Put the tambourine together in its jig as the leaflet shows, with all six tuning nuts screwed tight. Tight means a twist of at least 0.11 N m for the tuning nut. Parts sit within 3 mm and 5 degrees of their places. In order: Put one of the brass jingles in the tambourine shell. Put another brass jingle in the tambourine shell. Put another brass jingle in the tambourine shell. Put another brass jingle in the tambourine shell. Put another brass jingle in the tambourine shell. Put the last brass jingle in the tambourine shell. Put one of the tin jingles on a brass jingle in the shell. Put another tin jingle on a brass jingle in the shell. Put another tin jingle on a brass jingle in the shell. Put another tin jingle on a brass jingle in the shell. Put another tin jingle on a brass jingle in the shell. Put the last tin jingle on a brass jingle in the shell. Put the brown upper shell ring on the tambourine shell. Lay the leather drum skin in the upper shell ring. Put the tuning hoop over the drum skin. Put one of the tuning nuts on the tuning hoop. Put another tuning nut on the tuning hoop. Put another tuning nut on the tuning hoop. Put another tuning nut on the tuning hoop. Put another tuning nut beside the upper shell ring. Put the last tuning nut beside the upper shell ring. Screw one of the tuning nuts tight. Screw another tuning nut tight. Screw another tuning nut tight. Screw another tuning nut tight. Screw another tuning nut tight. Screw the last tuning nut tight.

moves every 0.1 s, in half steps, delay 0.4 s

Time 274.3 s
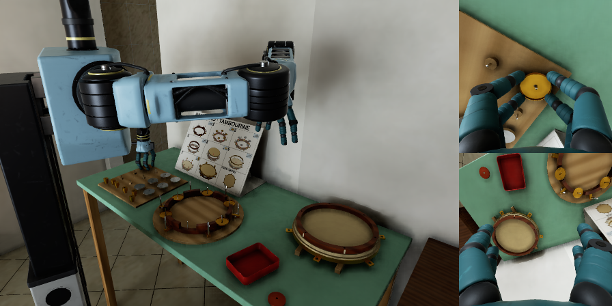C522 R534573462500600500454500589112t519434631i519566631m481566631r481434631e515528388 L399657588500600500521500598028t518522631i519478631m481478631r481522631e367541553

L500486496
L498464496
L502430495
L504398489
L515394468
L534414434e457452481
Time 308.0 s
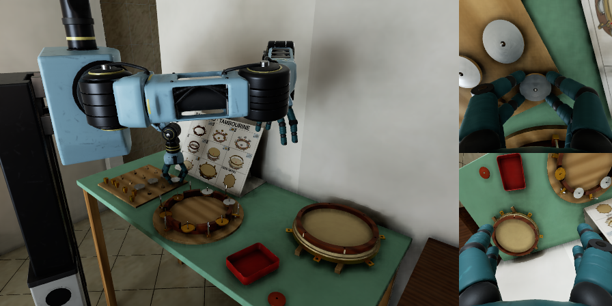C522 R534573462500600500454500589112t519434631i519566631m481566631r481434631e515528388 L439658554500600500595500531026t518521631i519479631m481478631r481522631e383550555

L499400489t500496499m500507497r500485495
L501394466
L502412428m500506498
L503442391
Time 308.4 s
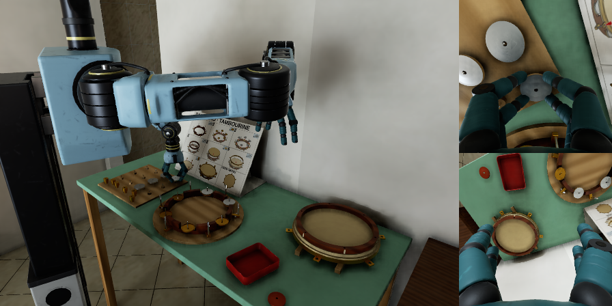C522 R534573462500600500454500589112t519434631i519566631m481566631r481434631e515528388 L440655554500600500595500531019t519517629i519481630m481484629r481522631e383550555

L506468365
L507486353
L507494349e546534502
L504496348e558540500
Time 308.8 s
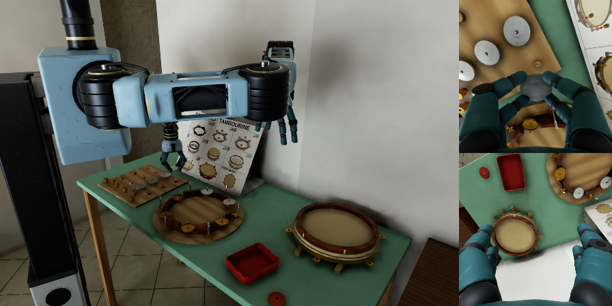C522 R534573462500600500454500589112t519434631i519566631m481566631r481434631e515528388 L440641548500600501595500531019t519517629i519481630m481484629r481522631e377543556

L504496348
L505498350
L505498350
L507500349
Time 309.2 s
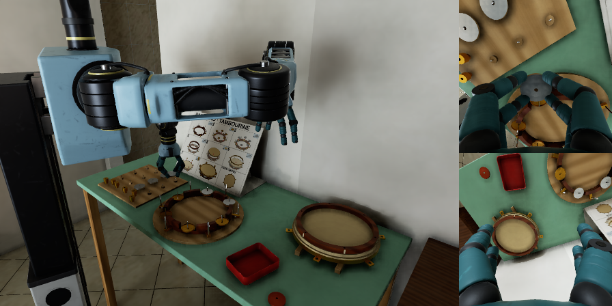C522 R534573462500600500454500589112t519434631i519566631m481566631r481434631e515528388 L441638527500600501595500531019t519517629i519481630m481484629r481522631e380546556

L505502350497502499500
L505520368r500485494
L503548400e568564452
L502560436
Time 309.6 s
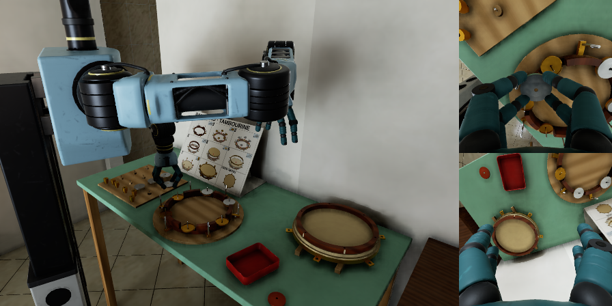C522 R534573462500600500454500589112t519434631i519566631m481566631r481434631e515528388 L442638504500600501595500531019t519517629i519481630m481484629r481522631e390554555

L499546467
hold
hold
L497502499i501514495r501485495
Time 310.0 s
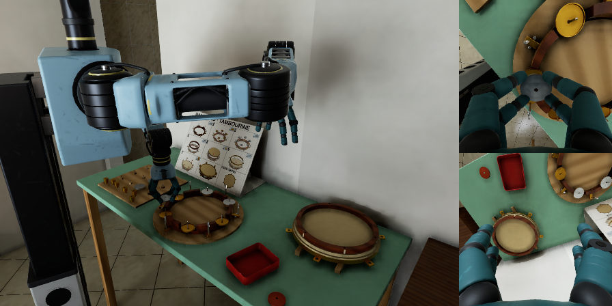C522 R534573462500600500454500589112t519434631i519566631m481566631r481434631e515528388 L443642485500600500595500530019t519516629i519481630m481484629r481521630e403566548

Li501514495m501505499r501485495
Li501514495m501505499r501485495
Li501514495m501506499r501485495
Lt499497499i501514495m501506498r501485495
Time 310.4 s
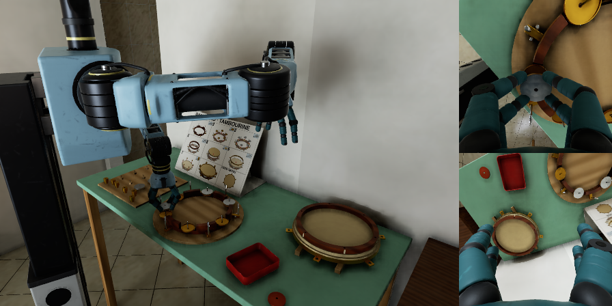C522 R534573462500600500454500589112t519434631i519566631m481566631r481434631e515528388 L443647482500600500595500530019t519516629i519481630m481484629r481521630e406569545

L498500501i501514495m501506498r501485495
Li501514495m501506498r501485495
Li501514495m501506498r501484495
Li501514495m501506498r501484495
Li501514495m501506498r501484495
Li501514495m501506498r501484495
hold
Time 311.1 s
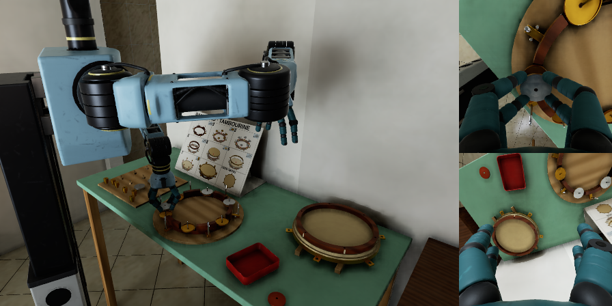C522 R534573462500600500454500589112t519434631i519566631m481566631r481434631e515528388 L443647482500600500595500530019t519517629i519481630m481484630r481521630e406569545

L497500499
L497502499
L497504499
L497508499
L497510499
L497514499
L497514499
L497516499
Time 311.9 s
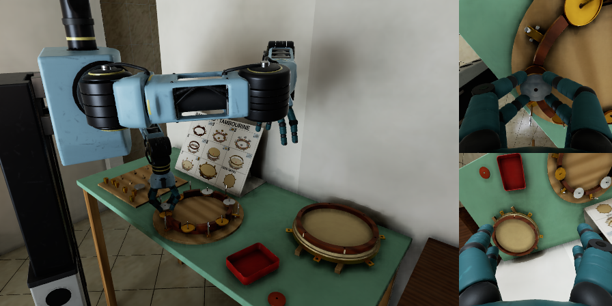C522 R534573462500600500454500589112t519434631i519566631m481566631r481434631e515528388 L443647482500600500595500530019t519517629i519481630m481484630r481521630e406569545

L497516499
L499516498
L499514498
L499514498
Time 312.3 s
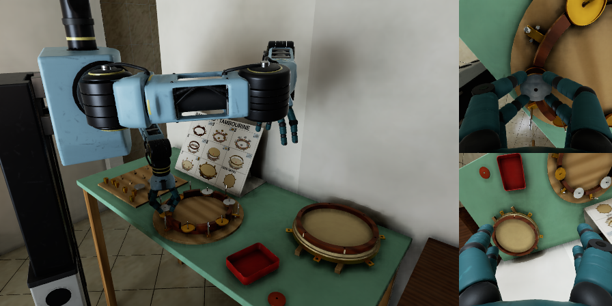C522 R534573462500600500454500589112t519434631i519566631m481566631r481434631e515528388 L443649482500600500595500530019t518517629i519481630m481484630r481521630e406570545

L500514500
L498514501
hold
L497500499t500498499i501514494m501505498r501484494
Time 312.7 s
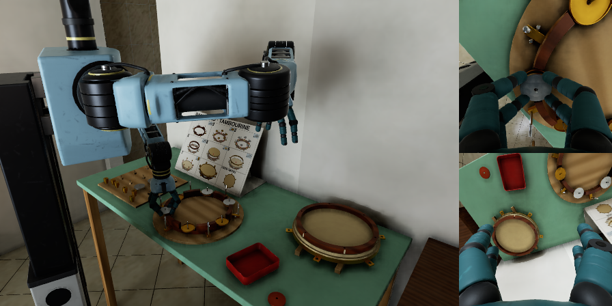C522 R534573462500600500454500589112t519434631i519566631m481566631r481434631e515528388 L443652482500600500595500530019t518517629i519481630m481484630r481521630e406571544

hold
hold
hold
hold
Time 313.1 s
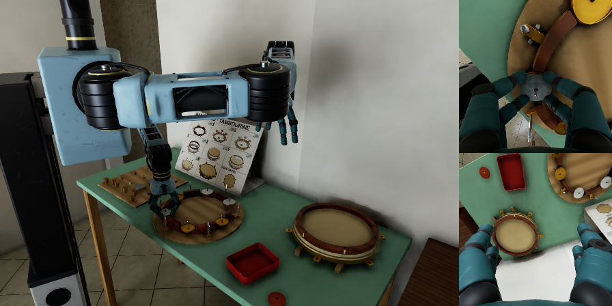C522 R534573462500600500454500589112t519434631i519566631m481566631r481434631e515528388 L443653482500600499595500530020t519517629i519481630m481484629r481521630e406571544

Lt499495499i501514495m501507498r501484494
Li501514495m501508498r501484494
L499498498t499495499i501513496m501508498r501485495
Lt500497499i500506498m500504499r500493498
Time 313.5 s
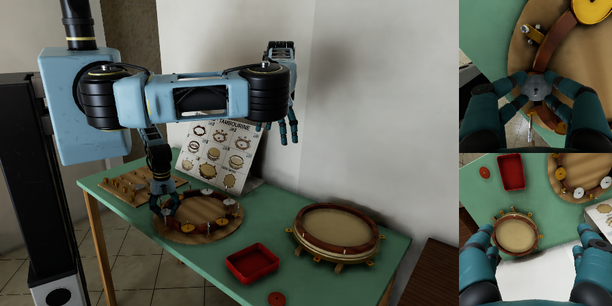C522 R534573462500600500454500589112t519434631i519566631m481566631r481434631e515528388 L443653482500600499595500530021t519518630i519481630m481482630r481521630e405572544

Lt500500499i500499500m500500499r500501500
Lt500502500i500498500m500499500r500503500
Lt500504500i500496500m500497500r500505500
Lt500504500i500496500m500497500
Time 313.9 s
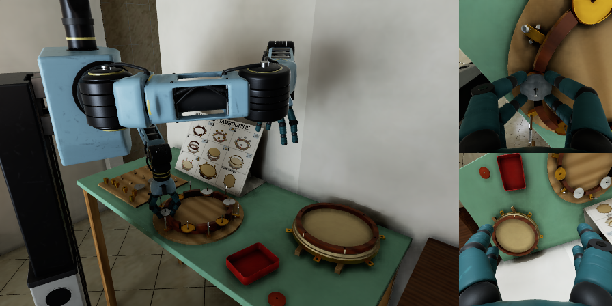C522 R534573462500600500454500589112t519434631i519566631m481566631r481434631e515528388 L443654482500600500595500530023t519520630i519481630m481480630r481521630e406572544

Lr500503500
Lr500501500
L497498499t499502500i500498500m500498500
L497472499t499502501i500498500m500497500r500501500
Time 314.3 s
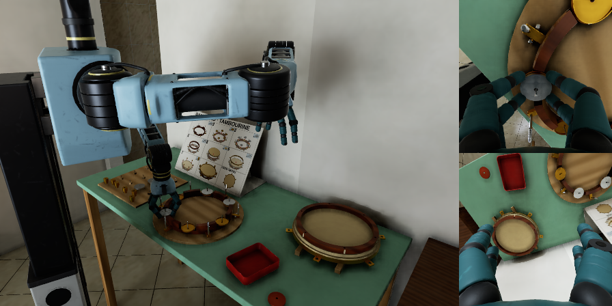C522 R534573462500600500454500589112t519434631i519566631m481566631r481434631e515528388 L443653482500600500595500530028t520522630i519478630m481478631r481524630e406572544

L498434501t499502501i500498500
L494412523500506500500t500502501i500498501r500501501
L489412557500514500500
L474436594501522502500
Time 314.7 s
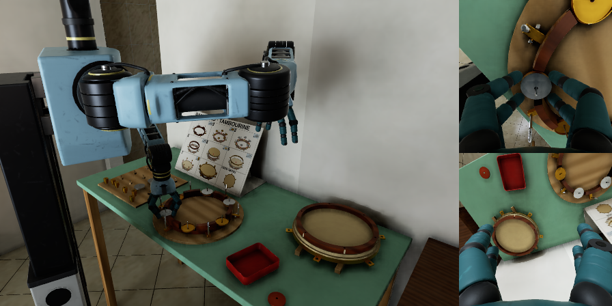C522 R534573462500600500454500589112t519434631i519566631m481566631r481434631e515528388 L443653482500600500595500530035t519525630i519475630m481475631r481527630e406572544

L455462619501528502500
L437482633503530501500
L425494636502530499500
L415498633502528499500
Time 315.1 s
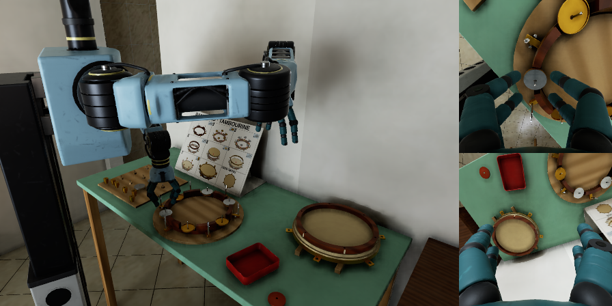C522 R534573462500600500454500589112t519434631i519566631m481566631r481434631e515528388 L442641487500600499596500527039t519528631i519472631m481473631r481528631e403567548

L411498630500528500500
L405498626502528499500
L400498622503530501500
L391504613503530501500
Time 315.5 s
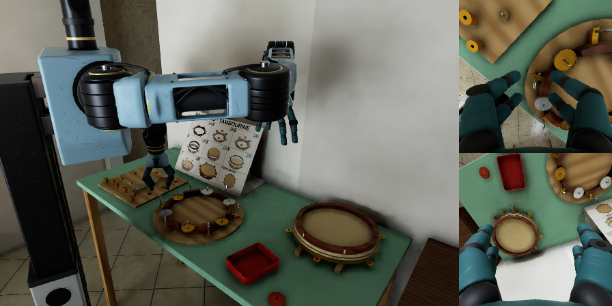C522 R534573462500600500454500589112t519434631i519566631m481566631r481434631e515528388 L433638507500600500599500511039t519528631i519472631m481473631r481528631e386553555

L384510599503530501500
L401538575502526499500
L431570546502522499500
L463572523502516499500
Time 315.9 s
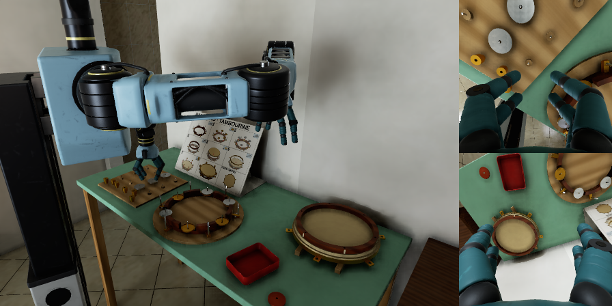C522 R534573462500600500454500589112t519434631i519566631m481566631r481434631e515528388 L419638526500600500600500496039t519528631i519472631m481473631r481528631e366538553

L486552507
hold
L496508497501502502500
hold
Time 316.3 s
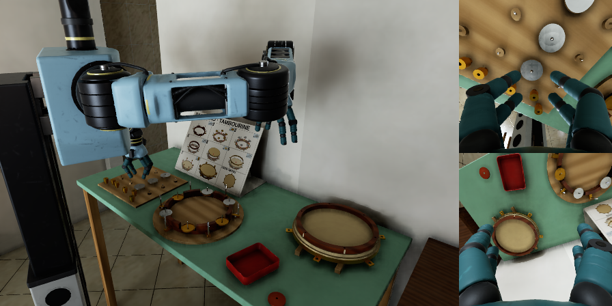C522 R534572462500600500454500589112t519434631i519566631m481566631r481434631e515528388 L405645538500600500598500482039t519528631i519472631m481472631r481528631e357530549

hold
L499514498500500500500
L501530497
L501542497
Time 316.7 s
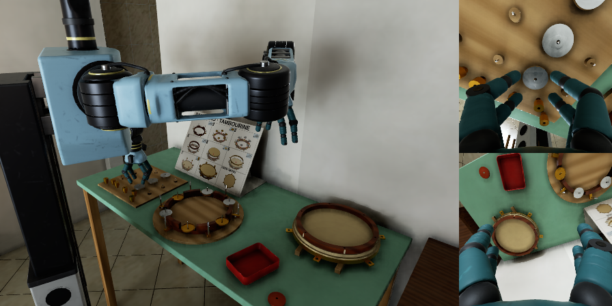C522 R534573462500600500454500589112t519434631i519566631m481566631r481434631e515528388 L403650539500600500598500479039t519528631i519472631m481472631r481528631e359533550

L500544496
L499532498
L499518498
hold
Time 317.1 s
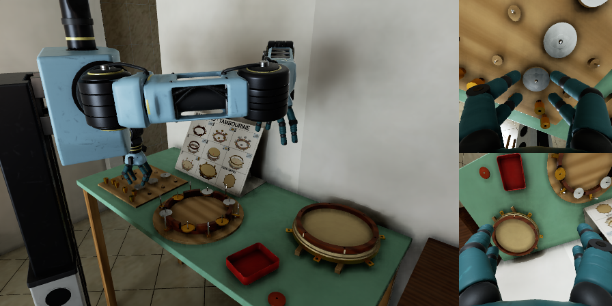C522 R534573462500600500454500589112t519434631i519566631m481566631r481434631e515528388 L403652539500600500598500479039t519528631i519472631m481472631r481528631e360534551

hold
hold
Lt500495500i500506500m500504501r500495500
hold
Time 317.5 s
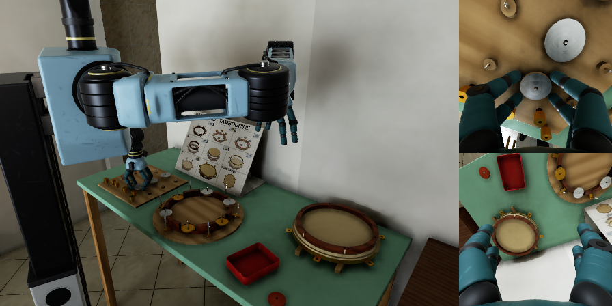C522 R534573462500600500454500589112t519434631i519566631m481566631r481434631e515528388 L403657539500600500598500479039t519528631i519472631m481472631r481528631e364538552

Lr500495500
Lt500495500i500506500m500505500r500495500
Lt500495500i500506500m500506500r500495500
Lt499500500i500501500m500503500r500499500
Lt500497499i500507498m500507498r500493498
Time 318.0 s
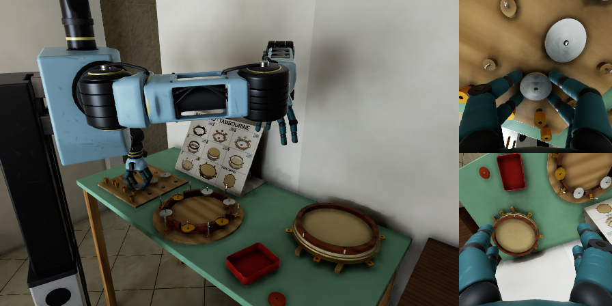C522 R534573462500600500454500589112t519434631i519566631m481566631r481434631e515528388 L403658539500600500598500479033t519524631i519476631m481475631r481525631e364539552

Lt500493497i500513495m500513495r500487495
Lt500489496i500518493m500517493r500482493
Lm500515495
Lr500483494
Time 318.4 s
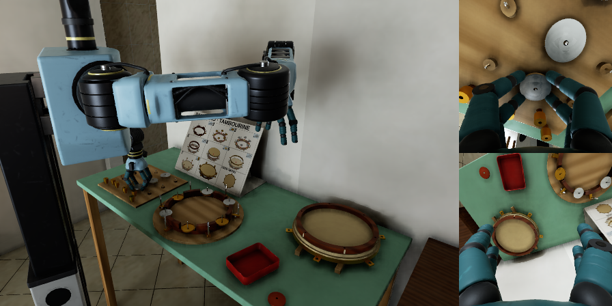C522 R534573462500600500454500589112t519434631i519566631m481566631r481434631e515528388 L403657539500600500598500479027t519522631i519478632m481477632r481523632e364539552

Lm500510497r500484495
L499496498t500495499
L499474498500502500500t500496499
L501446497500504500500
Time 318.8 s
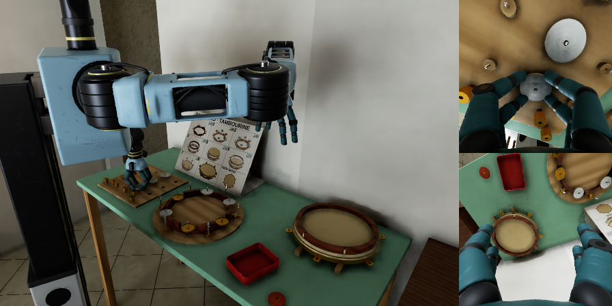C522 R534573462500600500454500589112t519434631i519566631m481566631r481434631e515528388 L403658539500600500598500479021t519518629i519480631m481482630r481521631e364539552

L505410493500512500500
L517390485500522500500e446446473
L550402466500530500500
L585430446500534500500
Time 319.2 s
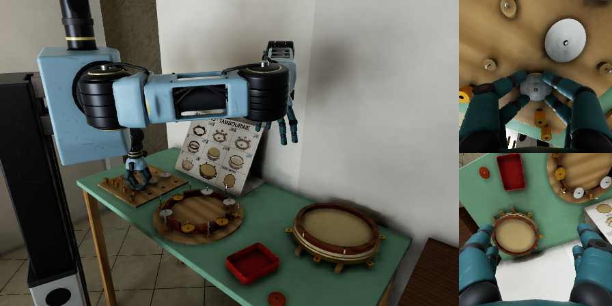C522 R534573462500600500454500589112t519434631i519566631m481566631r481434631e515528388 L403657539500600500598500479019t519516629i519480631m481484629r481521631e363538552

L614462429500534500500
L628482422500534500500
L634492419500534500500
L633496417499534498500e633576529
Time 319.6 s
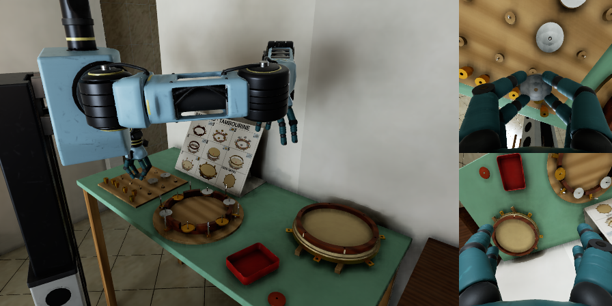C522 R534573462500600500454500589112t519434631i519566631m481566631r481434631e515528388 L406643537500600501596500471019t519516629i519481631m481484629r481521631e357530549

L632498415499534498500e643574517
L627504418499534498500m500507498r500483494
L605532433499530498500
L574558451499526498500
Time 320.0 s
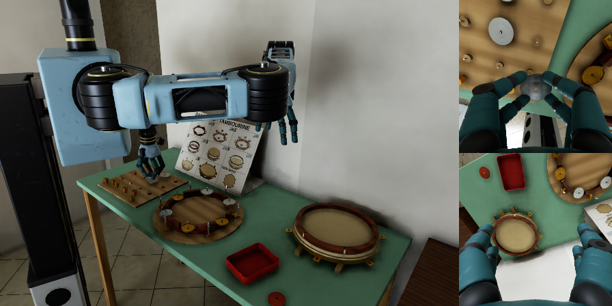C522 R534573462500600500454500589112t519434631i519566631m481566631r481434631e515528388 L424639527499600500589501454019t519516629i519481631m481484629r481521631e368540554

L542556472
L517536485501510497500
L504516494
hold
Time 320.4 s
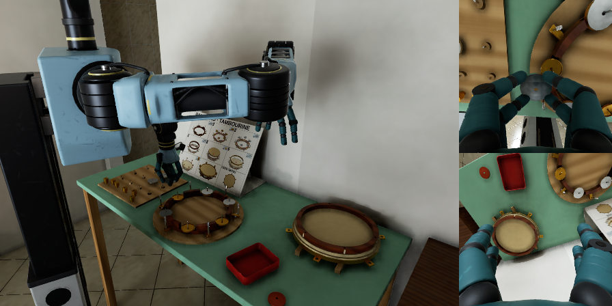C522 R534573462500600500454500589112t519434631i519566631m481566631r481434631e515528388 L444640515500600500579500439020t519517629i519481631m481484630r481521631e389551556

hold
hold
hold
L498500501t498493498m501512496
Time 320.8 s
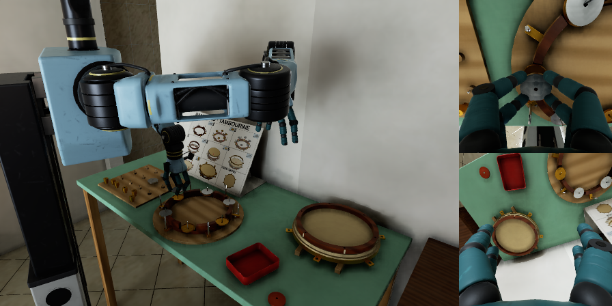C522 R534573462500600500454500589112t519434631i519566631m481566631r481434631e515528388 L449647511500600500574500433021t520518630i519481631m481482630r481521631e396556554

L498502501
L498506501
L498510501
L497514499
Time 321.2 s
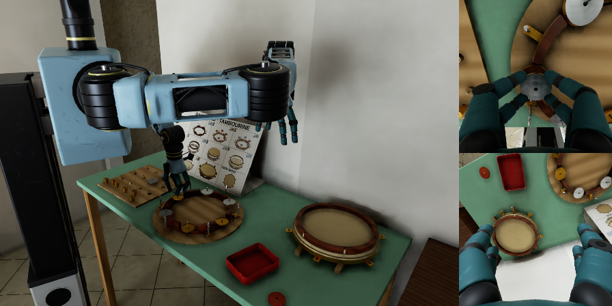C522 R534573462500600500454500589112t519434631i519566631m481566631r481434631e515528388 L449647511501600500574500433022t520519630i519480631m481481631r481521631e396556554

L497516499
L499516498
L499516498
L499514498
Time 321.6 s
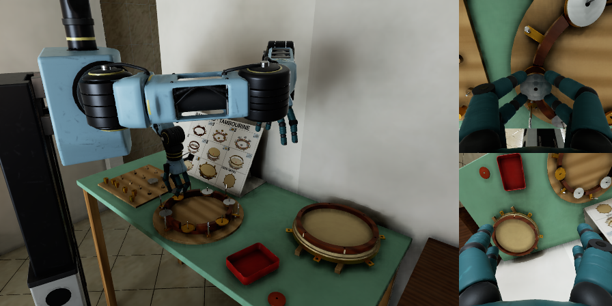C522 R534573462500600500454500589112t519434631i519566631m481566631r481434631e515528388 L449648512501600500574500433023t520519630i519481631m481481631r481521631e396556554

L499514498
L499514498
L497516499
L497512499
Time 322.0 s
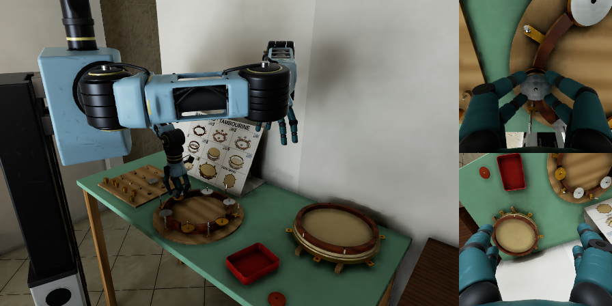C522 R534573462500600500454500589112t519434631i519566631m481566631r481434631e515528388 L449651512500600500574500433023t520519630i519481631m481481631r481521631e397558553

hold
Li501516494m501512496r501483493
hold
L499500498
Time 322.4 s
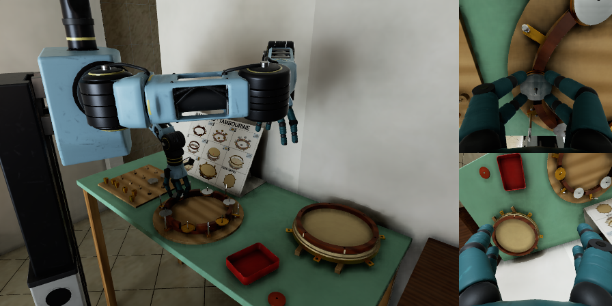C522 R534573462500600500454500589112t519434631i519566631m481566631r481434631e515528388 L449653512501600500574500433023t519519630i519481631m481480631r481521631e397559553

hold
hold
Lt499496499i501508497m501506498r501491497
Lt501500500i500501500m500501500r500500501
Lt500502500i500498500m500498500r500502500
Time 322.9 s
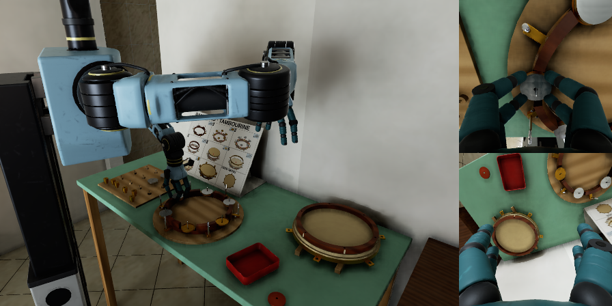C522 R534573462500600500454500589112t519434631i519566631m481566631r481434631e515528388 L449654512501600500574500433023t519519630i519480631m481480631r481520631e398559552

Lt500504500i500496500m500496500r500504500
Lt499506500i500493500m500494500r500505499
Lt499507501i500493500m500493500r500506500
Li500495500m500495500r500504500
Lt499502500i500498500m500498500
L499480498
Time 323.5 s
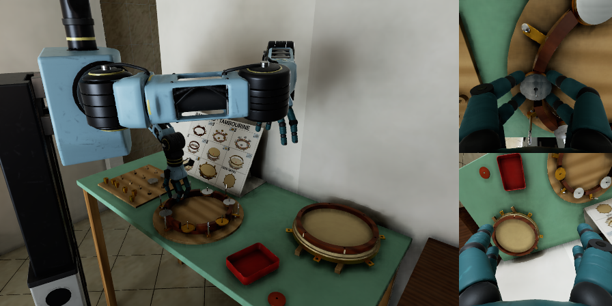C522 R534573462500600500454500589112t519434631i519566631m481566631r481434631e515528388 L449654512501600500574500433029t520523630i519477631m481477631r481524631e398559552

L499446498
L489418510
L469408531
L447422558501500502500
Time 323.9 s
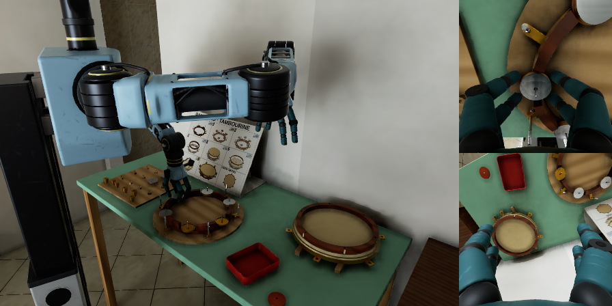C522 R534573462500600500454500589112t519434631i519566631m481566631r481434631e515528388 L449654512501600500574500433040t519528631i519472631m481472631r481528631e398559552

L427450582
L413474598
L407490608
L403496610
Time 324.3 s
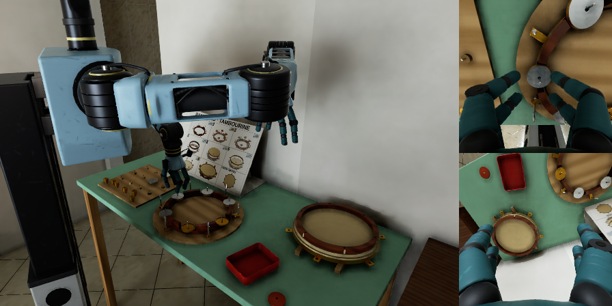C522 R534573462500600500454500589112t519434631i519566631m481566631r481434631e515528388 L447643514501600500574499433040t518528631i519472631m481472631r481528631e393554554

L404498611
L405504609
L407514608
L422536589
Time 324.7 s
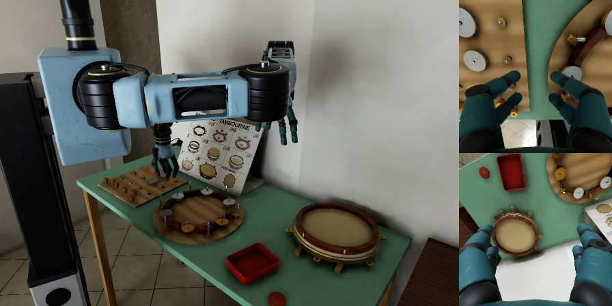C522 R534573462500600500454500589112t519434631i519566631m481566631r481434631e515528388 L434638529500600500574500433040t518528630i519472631m481472631r481528631e377544556

L446564561
L470570533
L486552512
hold
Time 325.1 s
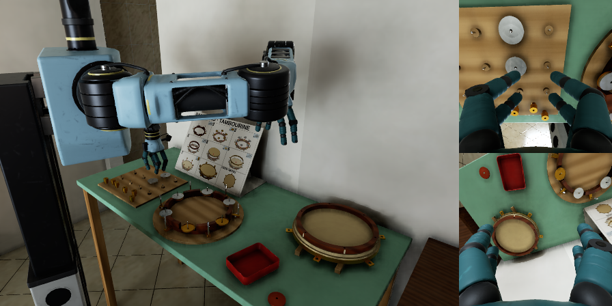C522 R534573462500600500454500589112t519434631i519566631m481566631r481434631e515528388 L420640546500600500574500433040t518528630i519472631m481472631r481528631e363535552

L496508497
L498502496
hold
hold
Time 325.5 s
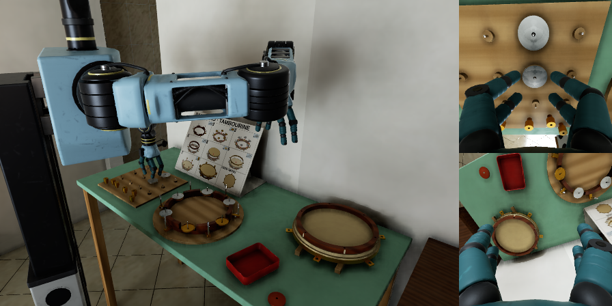C522 R534573462500600500454500589112t519434631i519566631m481566631r481434631e515528388 L415649552500600500574500433040t518528630i519472631m481472631r481528631e364536552

L499514498
L499530498
L499542498
L499544498
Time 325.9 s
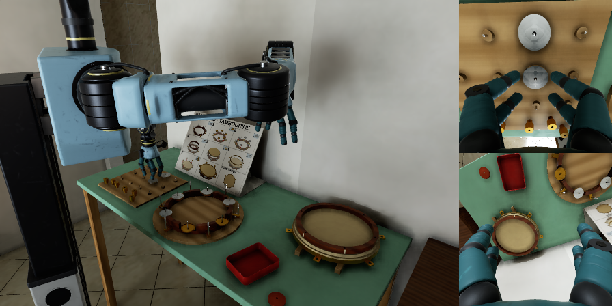C522 R534573462500600500454500589112t519434631i519566631m481566631r481434631e515528388 L415650552500600500574500433040t518528630i519472631m481472631r481528631e364537552

L498534496
hold
hold
hold
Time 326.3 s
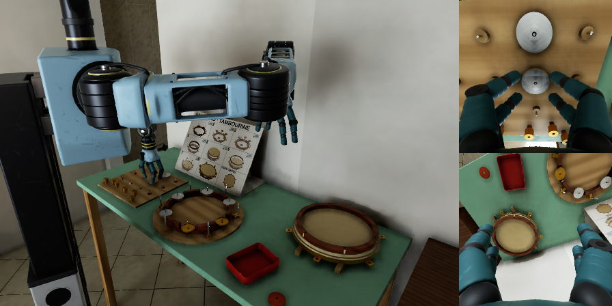C522 R534573462500600500454500589112t519434631i519566631m481566631r481434631e515528388 L415654552500600500574500433040t518528630i519472631m481472631r481528631e366539553

hold
L499498498
hold
hold
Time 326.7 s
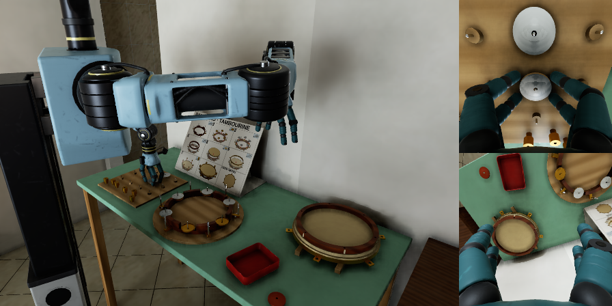C522 R534573462500600500454500589112t519434631i519566631m481566631r481434631e515528388 L415658552500600500574500433040t518528630i519472631m481472631r481528631e368542554

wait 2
Lt500496500i500505500m500505500r500495500
hold
Lm500505500
Lt500496500i500505500m500505500r500495500
Li500505500m500505500r500495500
Lt500501500m500501500
Lt500499500i500503499m500504499r500497499
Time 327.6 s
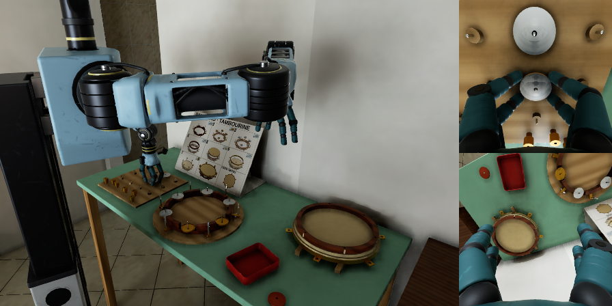C522 R534573462500600500454500589112t519434631i519566631m481566631r481434631e515528388 L415658552500600500574500433033t518525630i519475631m481475631r481525631e368542554

Lt500494499i500509497m500510497r500491497
Lt500489497i500515495m500516495r500485495
Li500515495m500516495r500484495
L500484496i500515495m500514495r500484495
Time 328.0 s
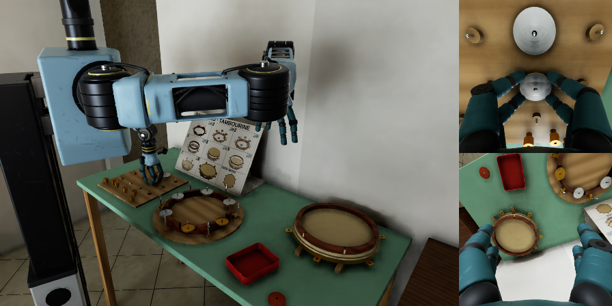C522 R534573462500600500454500589112t519434631i519566631m481566631r481434631e515528388 L415658552500600500574500433029t518524631i519478631m481477631r481522631e368542554

L500460496m500511496r500484494
L504426494i500515494
L506396490t500497499i500515495m500507498
L526392471i500514495m500507497r500485495
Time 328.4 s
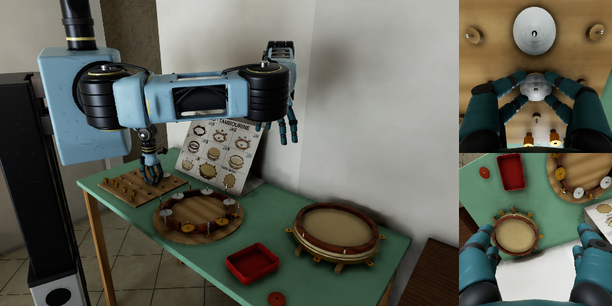C522 R534573462500600500454500589112t519434631i519566631m481566631r481434631e515528388 L415658552500600500574500433023t519519630i519480631m481483630r481521631e368542554

L553414442
L582446414
L598474397m500507498
L607488388e595556528
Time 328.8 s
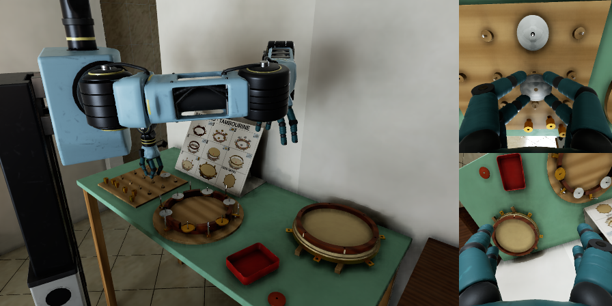C522 R534573462500600500454500589112t519434631i519566631m481566631r481434631e515528388 L415647551500600501574500433021t519517629i519480630m481485629r481521631e364537552

L609494387
L609496387
L606496386
L608496385
